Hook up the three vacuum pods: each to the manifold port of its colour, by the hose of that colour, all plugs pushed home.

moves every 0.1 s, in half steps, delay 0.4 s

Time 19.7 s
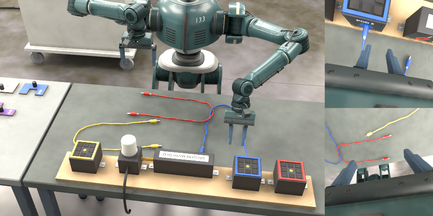C540 R476721577500600500401500513110e416679621 L566772516493588453401501517036e628703585

L440540547e458512476
L461538532e468512482
L476528518e479510489
L488516508
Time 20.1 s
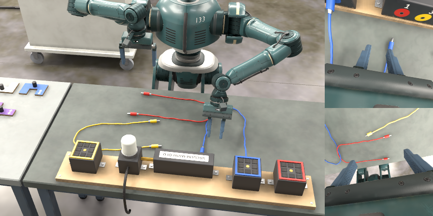C540 R476721577500600500401500513110e416679621 L547777529491588454402501521036e620702580

hold
hold
L500500497
L498504486
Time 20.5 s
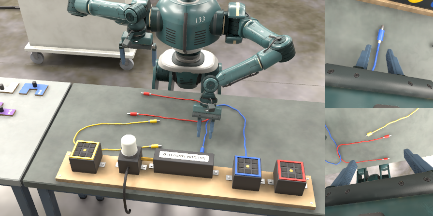C540 R476721577500600500401500513110e416679621 L540783535490588454402501521036e612705576

L496512474500502500492
L493520458
L491528454
L492530461
L496530477
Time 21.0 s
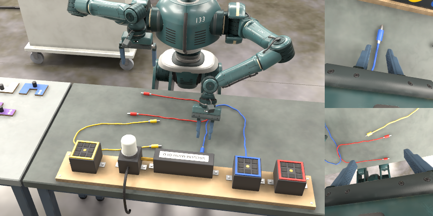C540 R476721577500600500401500513110e416679621 L539784535490588454402500522036e611706575

L499522490
L500516497
hold
hold
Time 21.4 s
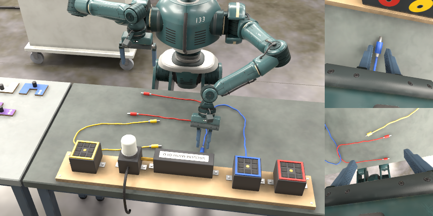C540 R476721577500600500401500513110e416679621 L538790526490588454403501522028e608710573

hold
L500502500
L500504500
L500506500
